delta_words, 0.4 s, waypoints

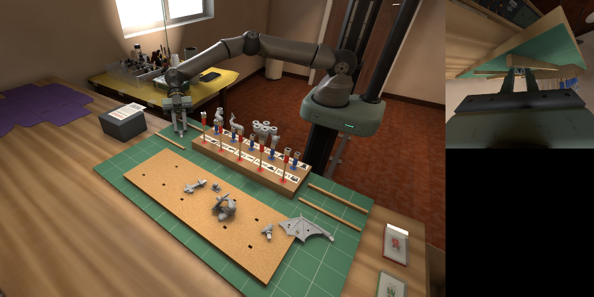R -153 464 717, 17 54 -82, 98 -1 19, 23. Base. Camera 491, 0 61 79, 100 0 0

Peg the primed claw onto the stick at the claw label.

R right 4 up 18 tipaway 0 close 3 B500500500
